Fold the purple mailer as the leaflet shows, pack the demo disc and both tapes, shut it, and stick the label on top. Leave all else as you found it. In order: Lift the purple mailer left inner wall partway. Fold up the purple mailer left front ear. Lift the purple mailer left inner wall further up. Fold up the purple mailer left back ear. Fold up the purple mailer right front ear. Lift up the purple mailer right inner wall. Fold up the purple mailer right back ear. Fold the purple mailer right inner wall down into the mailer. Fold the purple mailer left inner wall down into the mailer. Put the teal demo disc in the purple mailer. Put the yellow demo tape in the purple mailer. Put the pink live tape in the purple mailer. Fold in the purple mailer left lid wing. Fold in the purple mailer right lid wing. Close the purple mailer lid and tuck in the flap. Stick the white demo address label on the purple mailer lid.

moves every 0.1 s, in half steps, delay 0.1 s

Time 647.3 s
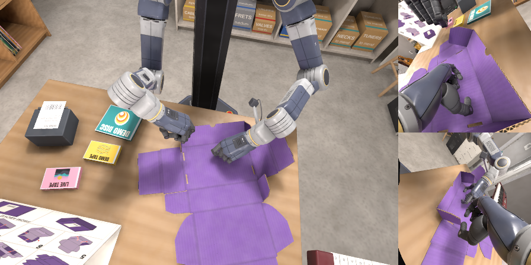C560 R491653334502598483600500508017t517525607i517571608m506543572r490541563l479539558e462651393 L534679333498600509596500528033t514486610i515418611m506456574r490460566l479461560e610639388

R437522458519518500500t500496499r500500502e451474477 L407500442494508499500t503481495i504521493m500500497r500500497
R436526462517518499500r500500502e446474484 L408498440491508499500t503476492i504524490m500500497r500500497l501500497
R437532469513518498500t500500499e452478495 L409494441492508502500t503483491m500500497r500500497l501499497
R440540480509516496500e466490506 L409494441492508502500t500512500i498487503m500500502r500500502l500500502
R443550494504512493500 L412496440491506499500i497483506m500500502r500500502l500500502
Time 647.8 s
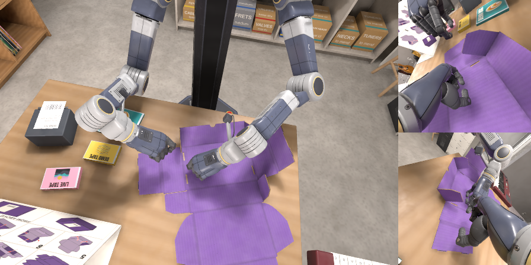C560 R474661324502600499600498492026t516518606i516576608m506544574r490541566l479539560e450646390 L510678317499600504598500520000t518463602i519442602m506456570r490460562l479460556e589628369

R445556502499510490500 L428502452493506500500t499516504l500501502
R449556504497510489500 L457514474495504501500m500500502r500500502l500500501
R460554504498510492500 L483522490
R481550505 L499528497r500500501
R501542503500502500500 L502536501t499500500
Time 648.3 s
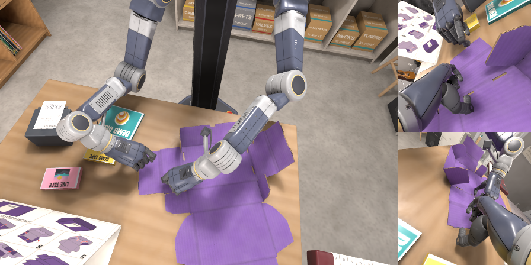C560 R461675324510599499598490482026t516518607i516576608m506544574r490541566l479539560e449648396 L497680308500600500599500516025t517481606i517426607m506457574r490460566l478461559e574622366

R512528500 L502538501i499498501
R517516499
R519506500 Lt498501501i499497502
R518506501
R512506500
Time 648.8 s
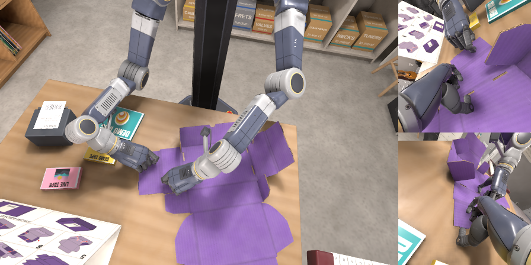C560 R464680325510600498598490482027t516517607i516576608m506544574r490541566l479539560e450650397 L497680308500600499599500517025t517481606i517426606m506457574r490460566l478461559e574622366

Lt497501501
Li499496503
Rt502503499 Li499495503
hold
Lt496500501
Rt502504499 Li499494503
hold
R509504501500500496500 Li499493503
R509500501501500491500 Lt495500501
R510494499500500488500t502505499 Li498493504
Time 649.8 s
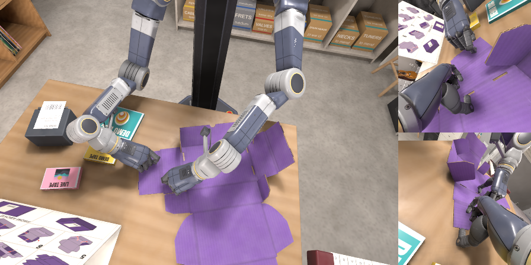C560 R464679325511599497598489482028t516517607i516576608m506544574r490541566l479539560e451650398 L497680308500600499599500517025t517481606i517426607m506457574r490460566l478461559e574622366

R510490499498500485500t502505498 Li498492504
R510484499496500479500t501506498
R510478499496500472500t501507497
R513472498494500466500t500507497 Li498491504
R517470499494500466500 Lt498501502
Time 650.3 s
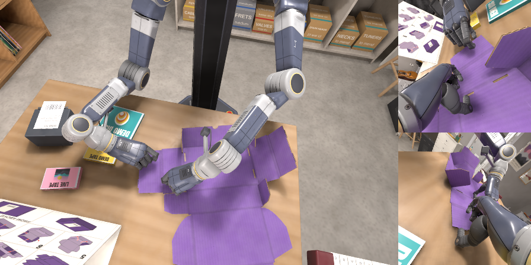C560 R465675326529595494594470482028t519517607i516576608m506544574r490541566l479539560e450650398 L496680308500600499599500517025t515481606i517426607m506457574r490460566l478461559e574622366

R523470500496500472500t499507497 Li498490505
R531474500496500479500
R538478499498498487500t498505498 Lt500501502
R542484500500498493500t497503499 Lt501501502i498489505
R542492500t496501500 Lt502501502
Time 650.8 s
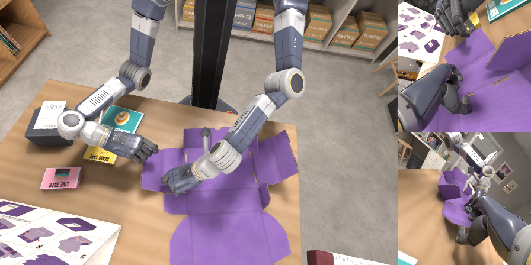C560 R470665327546588490587453484022t519523604i516576608m506544574r490541566l479539560e452651398 L496680307499600499599501517025t513481606i517426607m506457574r490460566l478461559e574622366

R535500500t496499501 Lt503501502
R520508498t496497502 Lt503502502i497488505
R500518493502500501500t496496503 Lt504502502
R477528488502500504500t496495503 L501530505
R462538486502500508500t496496503 L501516505t505502503
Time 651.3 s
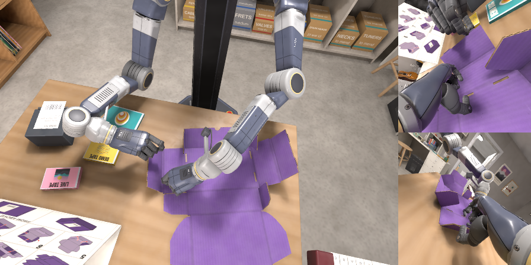C560 R473663327545589491587454483022t516522605i516576608m506544574r490541566l479539560e452651398 L497680307499600499599501516025t513481606i516426607m506457574r490460566l478461559e574622366

R458544489504500512500t498497502 L513504510i497487505
R462548494503500518500t502499501 L538494518498500496500t505502502e551510505
R477544500501500517500t503500500 L566492526495500497500
R492520502501500510500 L592496534492500498500t499500498i500499500
R501502503t501500499 L606498538492500498500t497499498i500505499
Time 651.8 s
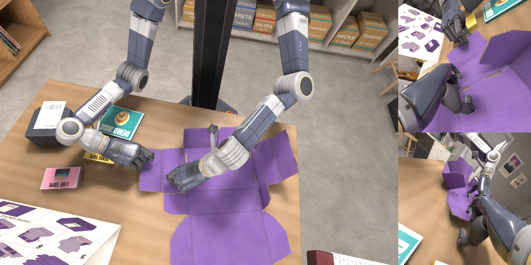C560 R463676324534594494592465482026t516518607i516576608m506544574r490541566l479539560e450650397 L506678310500600497599500516034t519483609i514412612m506457574r490460566l478461559e590628370

L607500539492500498500i501508497e592534553
L606502538492500498500i502509497e585530560
L606502538492500498500i502507497e577528567
L590506533492500498500i501504499e558524563
L561514523
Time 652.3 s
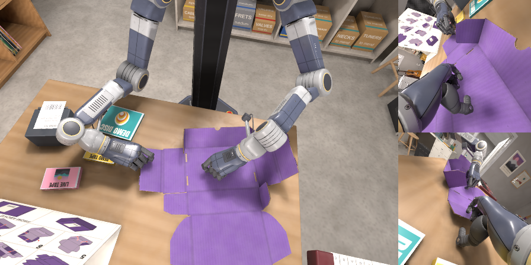C560 R463676325534594494592466482026t516519606i516576608m506544574r490541566l479539560e450649397 L535678320502599488599500516027t516482607i517423608m506457574r490460566l478461559e612636387

L533522511498500499500
L515530506i500501500
L510536503
L508536502
Lt501501501i500504502
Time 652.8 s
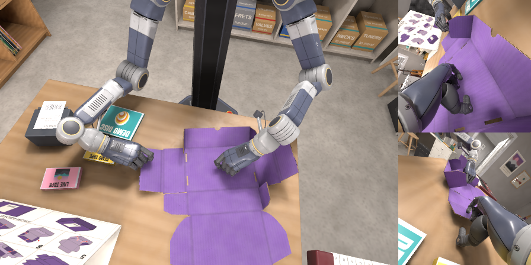C560 R463675325534594494592466482026t516519606i516576608m506544574r490541566l479539560e450649397 L540680322501599485599502517026t515480606i516422606m506457575r490460566l478461559e613638390

hold
Li500505502
hold
Lt502502502i500506503
hold
Li500506503
R504502498 Li500506503
hold
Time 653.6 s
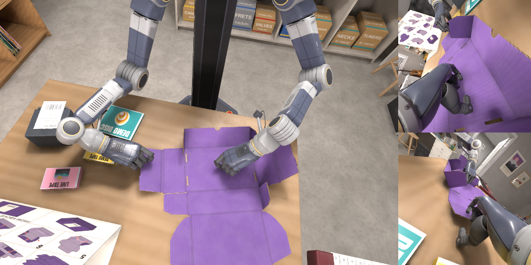C560 R463676325534594494592466482026t516519606i516576608m506544574r490541566l479539560e450649397 L540680322501599485599502517026t516481606i516423607m506457575r490460566l478461559e613638390

R504500498 Li500506503
L510538503
Lt502502502i500506503
R503500499
R521504503501504503500 Lt503501502
R542508509501510505500 L510538503i501506503
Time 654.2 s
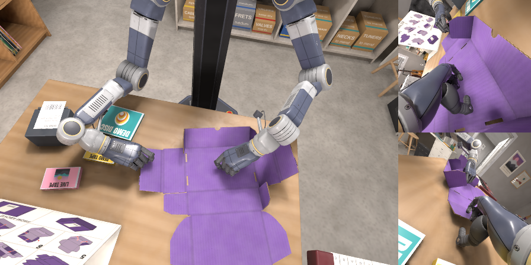C560 R465676325533594493592466481026t516519606i516576608m506544574r490541566l479539560e451650398 L539680322500599485599502517027t516482606i516424607m506457575r490460566l478461559e613638390

R551504512500510507500
R549496511500510507500
R538472502502506501500
R529446494500502493500
R524436487494500483500 Li500506502
